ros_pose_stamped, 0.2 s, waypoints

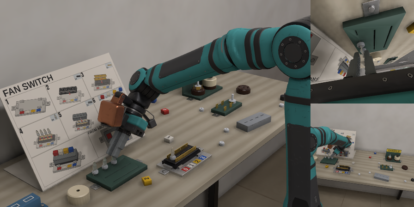R 633 22 53, 10 68 -73, -99 14 0, 12. Camera -122 951 715, 50 -77 -39, -84 -54 -3
pose: {position: {x: 0.6329, y: 0.0222, z: 0.0528}, orientation: {x: -0.611, y: 0.701, z: 0.239, w: 0.279}}
gripper: {position: 0.0116}

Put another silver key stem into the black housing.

gripper: {position: 0.0000}
